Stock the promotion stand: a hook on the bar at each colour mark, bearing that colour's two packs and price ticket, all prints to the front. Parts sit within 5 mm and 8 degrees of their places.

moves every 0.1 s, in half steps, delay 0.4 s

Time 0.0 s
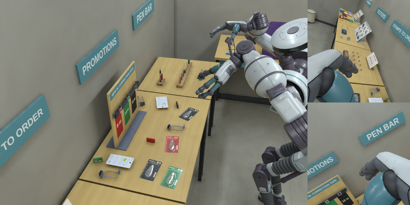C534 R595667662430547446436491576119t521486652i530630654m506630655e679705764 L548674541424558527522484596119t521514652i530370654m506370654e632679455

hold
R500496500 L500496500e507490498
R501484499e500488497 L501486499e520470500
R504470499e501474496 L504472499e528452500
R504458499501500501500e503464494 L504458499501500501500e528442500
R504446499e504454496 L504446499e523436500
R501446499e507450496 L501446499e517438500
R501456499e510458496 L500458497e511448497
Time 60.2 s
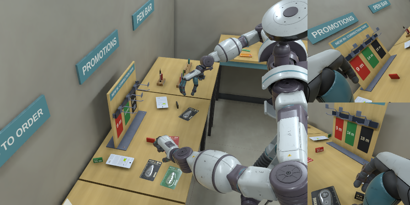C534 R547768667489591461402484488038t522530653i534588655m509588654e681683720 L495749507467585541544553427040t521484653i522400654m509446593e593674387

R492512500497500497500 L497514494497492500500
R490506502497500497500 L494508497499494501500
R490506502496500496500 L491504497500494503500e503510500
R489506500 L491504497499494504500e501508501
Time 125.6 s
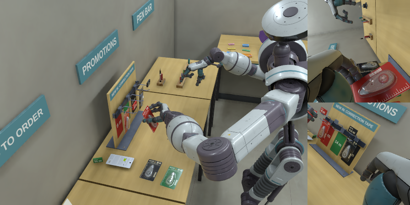C534 R548748672463593493408462489066t522499653i521616655m508555593e695753683 L480737569417540538462509408074t522492653i534397655m509398655e542675421

hold
hold
L497500506497502500500
L492500511496502499500
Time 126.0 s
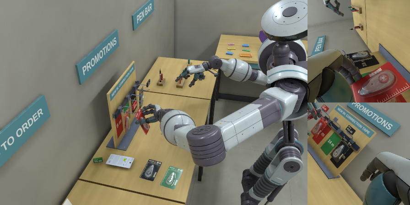C534 R540753681444583504418446478066t522499653i521616655m508555593e699757677 L471740571413541528469501405074t522492653i534397655m509398655e535670429

L489500512
R500502500 L489502509499502499500
L492506506
L490506504
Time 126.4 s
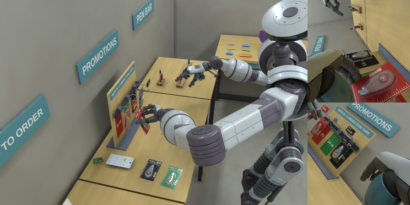C534 R540753681444583505419446478066t522499653i521616655m508555593e699757677 L471740571413541528469500405074t522492653i533397655m509398655e535669430

L490506502
L492504503
hold
hold
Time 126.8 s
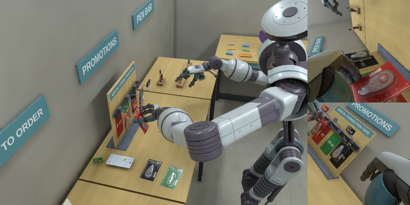C534 R540754681444583505419446478066t522499653i521616655m508555593e699757677 L468741573414542529468499405074t522492653i533397655m509398655e533668433

hold
L490506502502500510500
L480512506505500521500
L476518505508500527500
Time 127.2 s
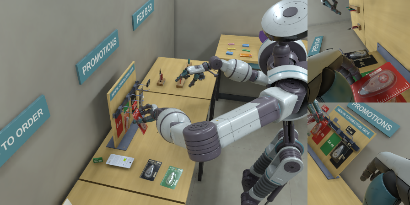C534 R540753681444583505419446478066t522499653i521616655m508555593e699757677 L467742573414542529468499405074t522492653i533397655m509398655e532669434

L473512505510500530500t499494500
L475510506510500532500e514588497
L473510508510500532500e514586503
L473508510510500532500
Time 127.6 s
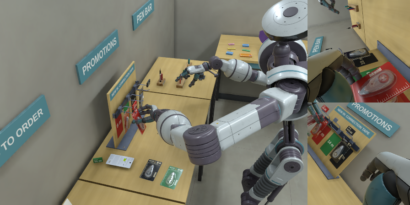C534 R540754681444583505419446478066t522499653i521616655m508555593e699757677 L465743574411536529468498405074t522492653i533397655m509398655e533675433

L473510508509500531500
L482510505507500524500
L492508503505500515500
L497504503
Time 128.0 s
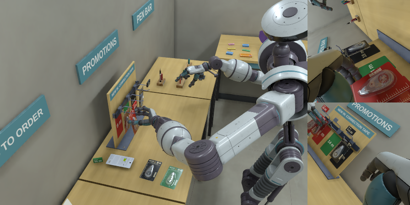C534 R540753680444583505419446478066t522499653i521616655m508555593e699757677 L459744576406514531469498405074t522492653i533397655m509398655e535692433

hold
hold
R500500500
hold
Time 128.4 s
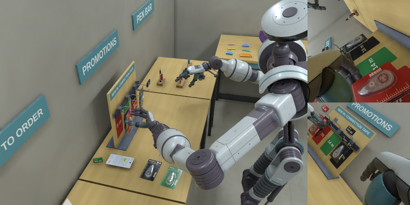C534 R540753681444583505419446478066t522499653i521616655m508555593e699757677 L455745577405497531469498405074t522492653i533397655m509398655e537704434

hold
Lt500495500i500502500m500502499
Lt500498500i500501500m500501500
Lt500501500i500499500m500499500
hold
Lt500501500i500499500m500499500
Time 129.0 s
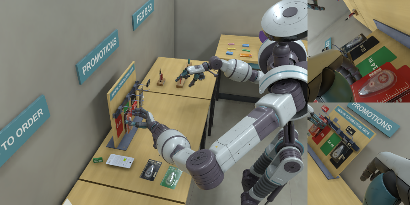C534 R540753681444583505419446478066t522499653i521616655m508555593e699757677 L455745577405496531469497405074t522492653i533397655m509398655e537705435

Lt500501500i500499500m500499500
Lt500503500i500497500m500497500
Lt500507500i500492500m500492500
Lt500508500i500490500m500489500
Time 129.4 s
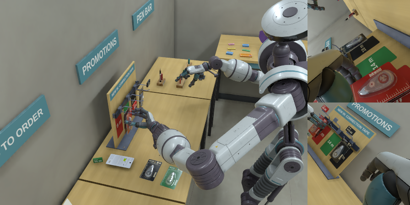C534 R540753681444583505419446478066t522499653i521616655m508555593e699757677 L455745577405496531469497405077t522494653i533396655m509396655e537705435

Lt500504500
Lt499500500
Lt500498500
hold
hold
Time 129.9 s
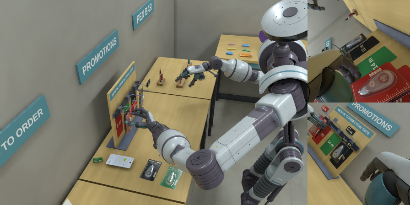C534 R540753681444583505419446478066t522499653i521616655m508555593e699757677 L455745577405496531469497405092t522500653i534388655m509388655e537705435

L520500494t500501500i500498500m500499500
L544500487t500501500
L565500476496504499500e522484463
L576498468491510497500e529470450
L580498449477522495500e543450433
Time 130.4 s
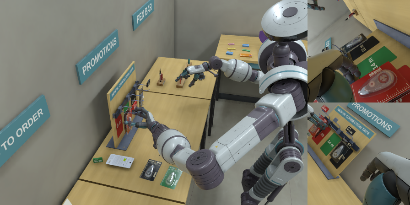C534 R540753681444583505419446478066t522499653i521616655m508555593e699757677 L455745577405496531469497405095t521500653i534385655m509384655e537705435

L578504436465532494500e554434421
L564506425455538492500e557430424
L547514420449540490500e554444435
L528516419447540488500e546458450
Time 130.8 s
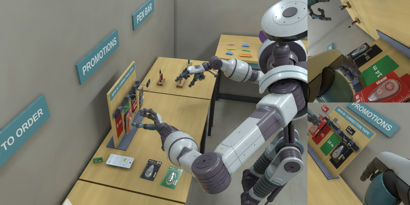C534 R540753681444582505419446478066t522499653i521616655m508555593e699757677 L469746571407499536465493407097t521501653i534383655m509383655e542702427

L514518419447538488500
L507520423447538485500
L499524424446536484500
L493526427445536483500
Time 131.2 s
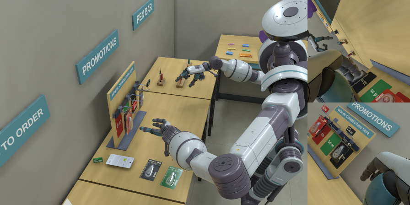C534 R540753680444583505419446478066t522499653i521616655m508555593e699757677 L482749556419519556441467426097t521501653i534383655m509383655e553689412

L489530431444536480500
L485530438444534477500
L484530448444532474500e428480566
L482530458442530471500
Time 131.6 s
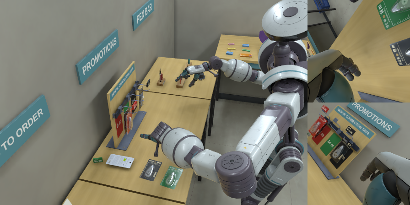C534 R540753681444583505419446478066t522499653i521616655m508555593e699757677 L485754540439548563422452461097t521501653i534383655m509383655e557682408

L481532465440526470500
L480538466440524470500
L481550465441522468500
L482564469447520471500
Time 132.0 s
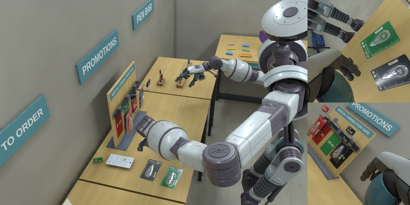C534 R540753680444583505419446478066t522499653i521616655m508555593e699757677 L483762527464578550409458500097t521501653i534383655m509383655e547679416

L484572473454516475500
L490564482469510484500
L496546490483506492500e480518550
L499524496493502499500
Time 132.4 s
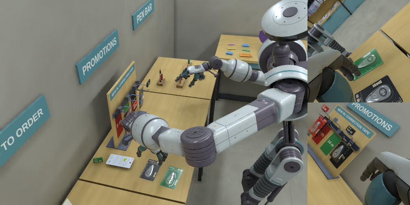C534 R540753681444583505419446478066t522499653i521616655m508555593e699757677 L481772518490598519405485529097t521501653i534383655m509383655e530678437

hold
hold
hold
L497502500t500498500i500501500m500501500
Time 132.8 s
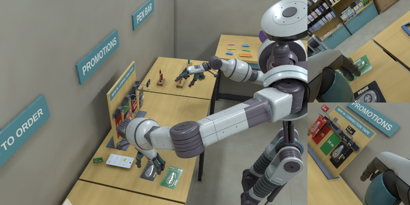C534 R540753681444583505419446478066t522499653i521616655m508555593e699757677 L479784514501600501407501537097t521501653i534383655m509383655e522684453

L499506499t500495500i500505500m500505500
L501506499t500495500
L501506499t500495500i500505500m500505500
L500506500t500495500i500505500m500505500
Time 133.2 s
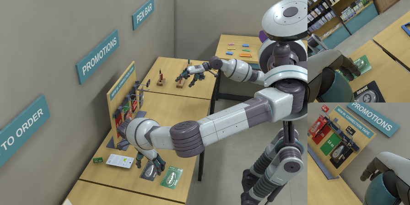C534 R540753681444583505419446478066t522499653i521616655m508555593e699757677 L480784514501600500407501536097t521501653i534383655m509383655e522684454

L500506500t500495500i500505500m500505500
L500506500t500495500i500505500m500505500
L500506500t500496500i500505500m500505500
L500506500t500496500i500505500m500505500
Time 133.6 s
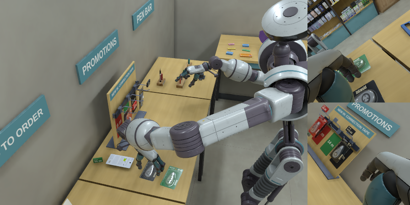C534 R540753681444583505419446478066t522499653i521616655m508555593e699757677 L479785514501600500407501536085t522495653i534389655m509389655e522684454

L500504500t500496500i500505500m500505500
L500504500t500496500i500505500m500505500
L500506500t500496500i500505500m500505500
L500506500t500496500i500505500m500506500
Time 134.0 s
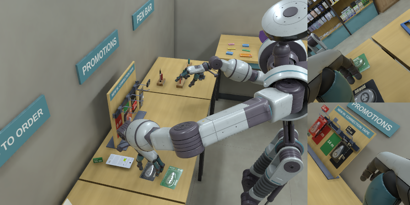C534 R540753681444583505419446478066t522499653i521616655m508555593e699757677 L480787514501600500407501536073t522489653i533396655m509396655e522685455

L500506500t500496500i500505500m500506500
L500506500t500496500i500505500m500506500
L501506499t500496500i500505500m500506500
L500506500t500496500i500505500m500506500
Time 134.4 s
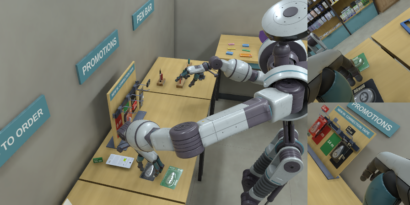C534 R540753681444583505419446478066t522499653i521616655m508555593e699757677 L480788514501600500407501536062t522485653i533402655m509402655e522686455

L500508500t500496500i500505500m500506500
L500508500t500496500i500505500m500506500
L500508500t500495500i500505500m500506500
Lt500495500i500505500m500506500
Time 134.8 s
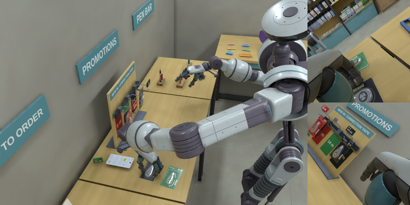C534 R540753681444583505419446478066t522499653i521616655m508555593e699757677 L480789513501600500407501536050t522480653i533408655m509410655e522686455

L501506499t500495500i500505500m500506500
Lt499494500i500505500m500501500
Lt500494500i500505500m500500499
Lt500499500i500505500
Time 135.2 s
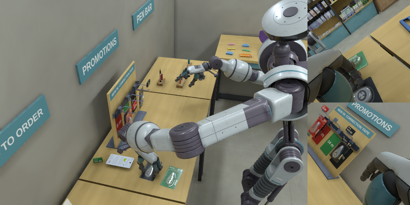C534 R540753681444583505419446478066t522499653i521616655m508555593e699757677 L479790514500600500407500536039t522476653i533415655m509418655e522687455

Lt500496499i500501499m500503499
Lt500492499i500502499m500505499
Lt500489499i499503499m500506499
hold
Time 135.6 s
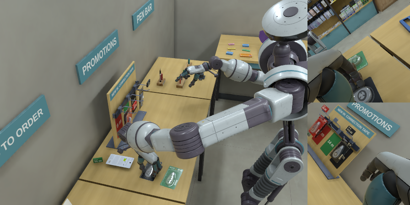C534 R540753681444583505419446478066t522499653i521616655m508555593e699757677 L479790514500600500407500536034t522474654i534420655m509418655e522687455

Lt501490498i499504499
L501502499i500504499
L503478500503500500500
L504450504511500503500
L507424513526494508500
L516418518541488512500
L522422529554482516500e560474391
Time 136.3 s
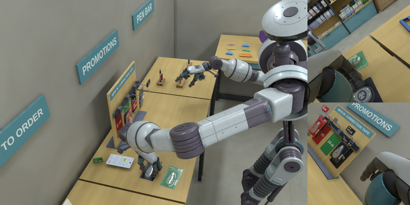C534 R540754681444583505419446478066t522499653i521616655m508555593e699757677 L479790514500600500407500536032t522472653i533420655m509420655e522687455

L526428542563478516500e569484391
L532436556564474514500
L535442567565472513500
L538446581565470510500
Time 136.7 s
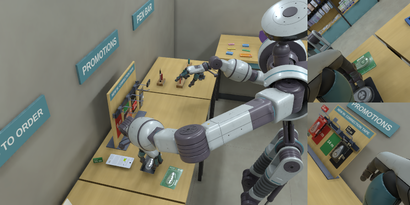C534 R540753681444583505419446478066t522499653i521616655m508555593e699757677 L481777517494598517406488532031t522472653i534420655m509420655e528681442

L541452593565466507500
L544460601561464503500
L544468607558462498500
L542474612555462495500e517538491
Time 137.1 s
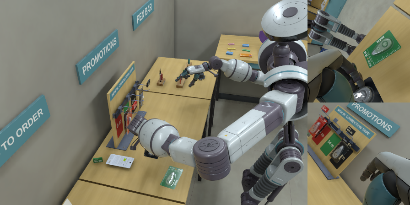C534 R540753680444582505419446478066t522499653i521616655m508555593e699757677 L487762530477580555405469505031t522472653i534420655m509420655e542680422

L542478615549460492500
L540482620541460489500
L537486617531462488500
L529490594518472493500
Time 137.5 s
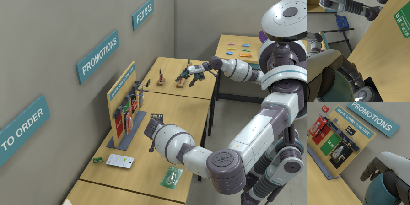C534 R540753680444582505419446478066t522499653i521616655m508555593e699757677 L495752552458552575409472468031t522472653i534420655m509420655e551686413

L520492569508484497500
L515496553501488499500
L512498551497490500500
L511496552494490500500t499492499e436418575
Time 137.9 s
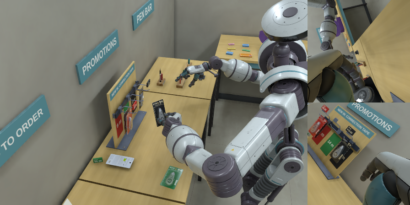C534 R540753680444583505419446478066t522499653i521616655m508555593e699757677 L502747576440534572422492438031t522472653i534420655m509420655e548693418

L509500556493488499500e436422586
L508502575496478496500e431438612
L506506597501468493500e429468637
L498510615504458490500e435510654
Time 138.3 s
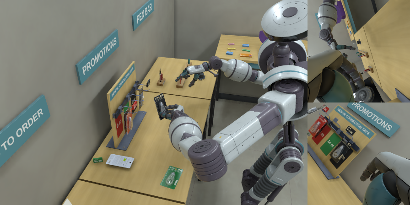C534 R540753680444583505419446478066t522499653i521616655m508555593e699757677 L505746589432533566429495430031t522472653i534420655m509420655e536684430

L488518616504452490500e446534662
L475526601501456490500e460534651
L463524581500466494500e477524625
L463522553500480497500e489518578
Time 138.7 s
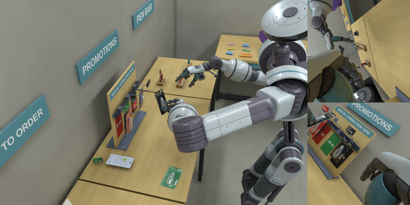C534 R540753680444583505419446478066t522499653i521616655m508555593e699757677 L507746604424536555440495420031t522472653i534421655m509420655e522672452

L471516527501490499500
L483508509
hold
hold
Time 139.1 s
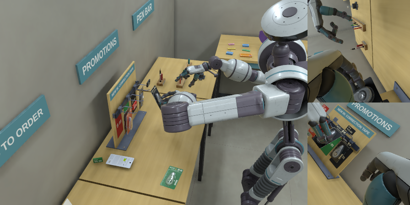C534 R540754681444583505419446478066t522499653i521616655m508555593e699757677 L501751624414540530467500406031t522472654i534421655m509420655e513678483

hold
hold
hold
L504498504501502504500
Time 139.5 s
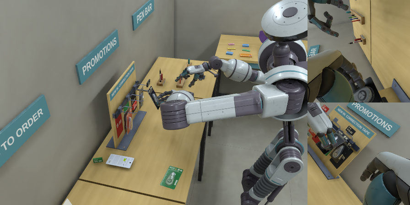C534 R540753680444583505419446478066t522499653i521616655m508555593e699757677 L497753628413541527471500404031t522472654i534421655m509420655e513680488

L511496508502504507500
L510498507500502506500
hold
hold
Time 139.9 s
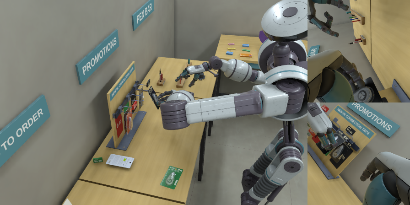C534 R540753681444583505419446478066t522499653i521616655m508555593e699757677 L497753628413541527471500404031t522472654i534421655m509420655e513680488

hold
hold
hold
L496504501
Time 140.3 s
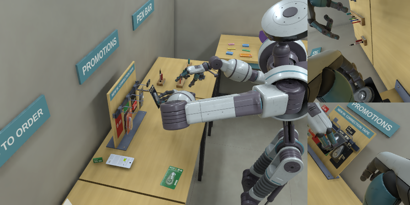C534 R540753681444583505419446478066t522499653i521616655m508555593e699757677 L499752629412537528469500405031t522472654i534421655m509420655e513681489

L489506503
L486508503
L489506503
L489506503
L489506503
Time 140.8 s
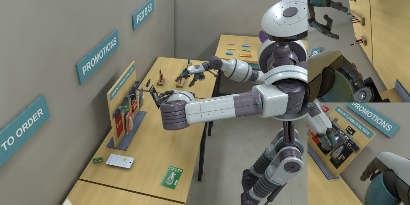C534 R540753681444583505419446478066t522499653i521616655m508555593e699757677 L498753629412537528469500405031t522472654i534421655m509420655e513681489

L490506502t501491498
L493504502
hold
hold
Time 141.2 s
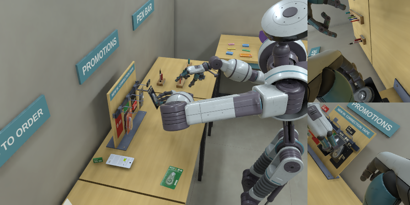C534 R540753681444583505419446478066t522499653i521616655m508555593e699757677 L496754630412538528469500405031t522472654i534421655m509420655e513682489

hold
L490508504503502508500
L482514507505502515500e503530503
L476520507505502518500e504536504
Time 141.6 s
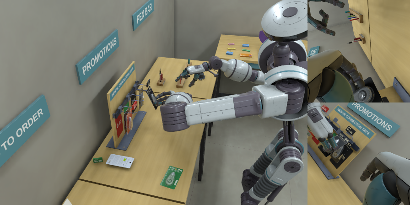C534 R540753681444583505419446478066t522499653i521616655m508555593e699757677 L494755630412538528469500405031t522472653i534421655m509420655e513683489

L472514509506502520500e507538504
L469518509507500524500e509546506
L468518510508500527500
L465516511508500527500
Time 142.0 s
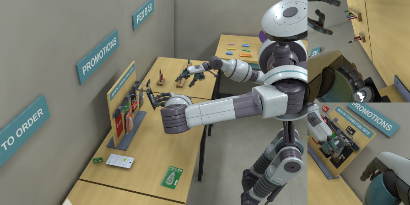C534 R540754681444583505419446478066t522499653i521616655m508555593e699757677 L491757631410531530469500405031t522472653i534421655m509420655e513686489

L461512512509500528500
L462512511509500528500
L465512511509502525500e509536517
L473508508505502518500
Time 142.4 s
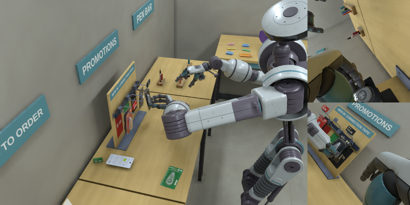C534 R540753681444583505419446478066t522499653i521616655m508555593e699757677 L484759634406513531469499405031t522472653i534421655m509420655e515695491

L486508506503500511500
L494506503
hold
hold
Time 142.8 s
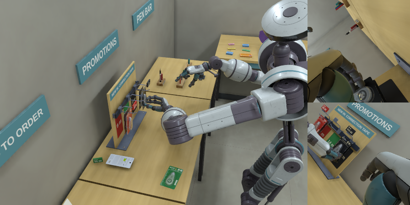C534 R540753681444583505419446478066t522499653i521616655m508555593e699757677 L476761636405494532468499405031t522472653i534421655m509420655e517705493

hold
L500502500t500496499i500502499m500502499
Lt501500500i500500501m500501500
Lt500501500i500499500m500499500
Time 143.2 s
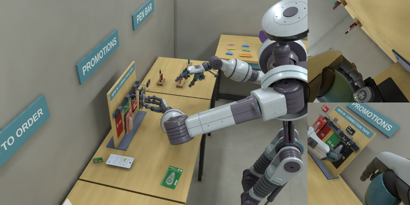C534 R540753681444583505419446478066t522499653i521616655m508555593e699757677 L475761637406490531469499405031t522472653i534421655m509420655e517707495

Li500499500
Li500499500m500499500
Lt500501500i500498500m500498500
Lt500505500i500495500m500494500
